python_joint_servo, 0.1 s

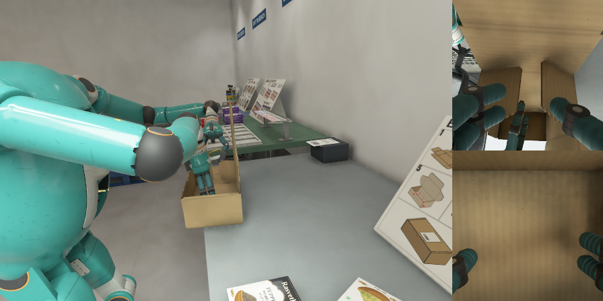R joints 77 30 -70 101 -121 93 -1, 439 -17 836, 19 -6 -98, -10 -99 4, 92, tips 0 -55 146, 12 54 146, -12 54 147. L joints 46 57 -28 83 -73 83 14, 479 224 885, -8 -69 -71, 99 -13 1, 39, tips 0 29 145, 12 -27 147, -12 -28 147. Torso joints 472. Base. Camera 402 -735 1197, 12 95 -29, 98 -16 -9
right.servo_j([1.342, 0.519, -1.224, 1.759, -2.104, 1.617, -0.009])
right.gripper.move(0.092)
right.move_thumb(0.000, -0.055, 0.146)
right.move_index(0.012, 0.054, 0.146)
right.move_middle(-0.012, 0.054, 0.147)
left.servo_j([0.803, 0.987, -0.480, 1.448, -1.280, 1.456, 0.245])
left.gripper.move(0.039)
left.move_thumb(0.000, 0.029, 0.145)
left.move_index(0.012, -0.027, 0.147)
left.move_middle(-0.012, -0.028, 0.147)
torso.move(0.472)
base.move(0.000, 0.000, 0.000)

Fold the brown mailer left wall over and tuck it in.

right.servo_j([1.334, 0.470, -1.191, 1.662, -1.970, 1.612, -0.102])
right.move_index(0.012, 0.054, 0.147)
right.move_middle(-0.012, 0.053, 0.147)
left.gripper.move(0.040)
left.move_index(0.012, -0.028, 0.147)
